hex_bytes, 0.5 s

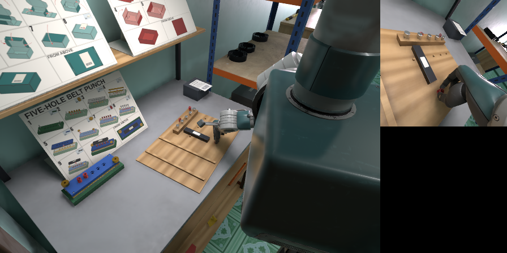R 140 706 725, 0 100 0, -4 0 100, 2, tips 15 33 124, 16 56 125, 6 44 69, -10 40 60, -21 40 54. Base. Camera 736, 2 66 75, 100 -3 0

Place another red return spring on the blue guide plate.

86B7D460A80A80B7D7FFF7FE7A881D7EC86E8278028117CC8038157DB7F780D7EA800800800
